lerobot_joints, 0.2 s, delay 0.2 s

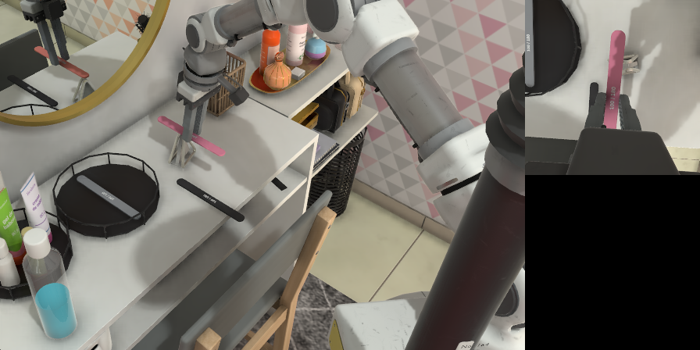R joints -27 59 3 70 0 41 -17, 586 322 111, 12 12 -98, 71 -71 0, 17. Torso joints 338. Camera -341 371 888, 71 -15 -69, -14 -99 7
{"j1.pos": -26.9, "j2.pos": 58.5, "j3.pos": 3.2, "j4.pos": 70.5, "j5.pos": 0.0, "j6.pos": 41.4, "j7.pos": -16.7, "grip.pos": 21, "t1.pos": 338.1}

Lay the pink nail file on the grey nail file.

{"j1.pos": -37.6, "j2.pos": 62.1, "j3.pos": 1.6, "j4.pos": 63.3, "j5.pos": -0.3, "j6.pos": 44.7, "j7.pos": -6.6, "grip.pos": 0, "t1.pos": 338.1}
